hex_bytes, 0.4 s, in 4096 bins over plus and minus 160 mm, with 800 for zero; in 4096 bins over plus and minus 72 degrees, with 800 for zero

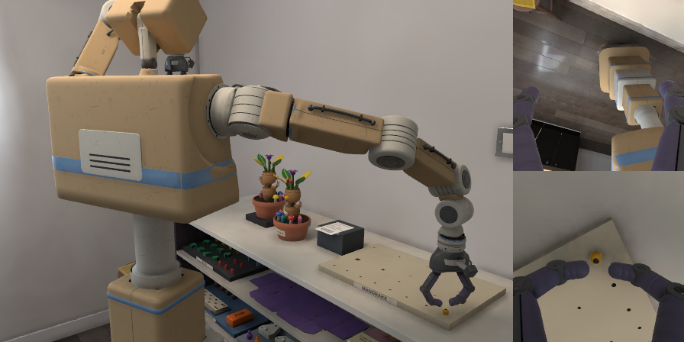R 448 526 937, 0 100 0, -99 0 -12, 18, tips 0 -17 130, 0 17 130. L -272 60 1497, 0 100 0, 87 0 -50, 126, tips 0 75 146, 0 -74 147. Base. Camera 565, 0 20 98, 100 1 0

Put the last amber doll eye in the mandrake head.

8037E98A2800800800DC6800800800800800800800800800800800800000800800800800800800800800800
